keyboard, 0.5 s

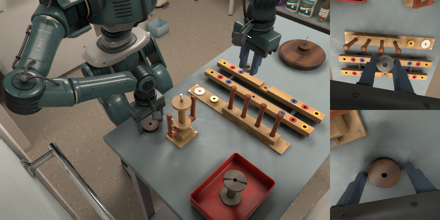R -94 721 570, 0 100 0, -79 0 -61, 75. L 199 487 571, 0 100 0, -57 0 82, 29. Base. Camera 736, -4 75 66, 100 6 0

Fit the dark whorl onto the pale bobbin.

R> x35 L> x14
